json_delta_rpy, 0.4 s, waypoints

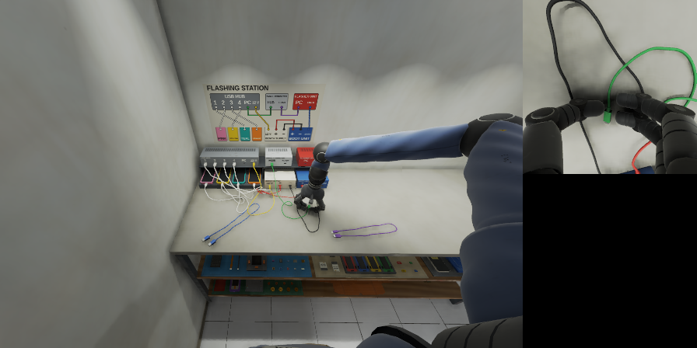R 692 -354 7, 1 1 -100, 53 85 1, 16, tips 0 -20 157, 15 19 159, -15 20 159. Base. Camera 141 -20 760, 75 -11 -65, -15 -99 0

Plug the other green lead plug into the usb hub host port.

{"arm": {"position": {"x": 0.0, "y": -0.9, "z": -3.0}, "rotation": {"roll": -0.6, "pitch": 0.4, "yaw": 0.0}, "grip": 0.12, "thumb": {"thumb_x": 0.0, "thumb_y": -1.6, "thumb_z": 1.3}, "index": {"index_x": 0.0, "index_y": 0.3, "index_z": 0.8}, "middle": {"middle_x": 0.0, "middle_y": 0.5, "middle_z": 0.8}}, "base": {"forward": -0.2, "left": 0.0, "turn_left": 0.0}}
